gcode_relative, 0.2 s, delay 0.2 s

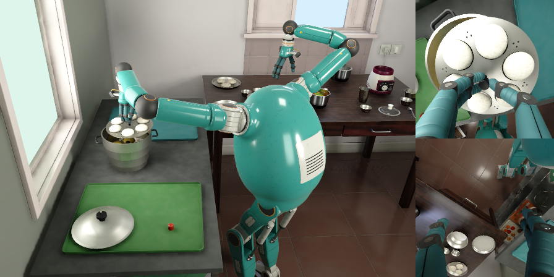R 245 -364 331, 0 0 -100, 0 100 0, 126, tips 0 -75 146, 12 74 147, -12 74 147. L 497 436 224, -1 0 -100, 48 -88 -1, 7, tips 0 14 144, 12 -8 146, -12 -11 146. Base. Camera -903 1222 1046, 64 -58 -51, -67 -74 2

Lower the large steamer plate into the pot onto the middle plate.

T2 G91 G1 X-4.7 Y11.8 Z-8.0 A0.0 B0.0 C0.0 S0.0
